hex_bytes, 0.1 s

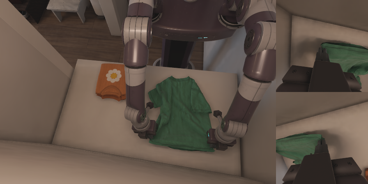R -19 808 79, 21 94 -25, -96 25 14, 2. L 257 811 36, -3 98 -22, -99 0 14, 3. Base. Camera 916, -9 94 34, 100 9 0

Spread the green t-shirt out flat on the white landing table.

7FA80480D800800800F4B7F87FE81C800800800F46800800800
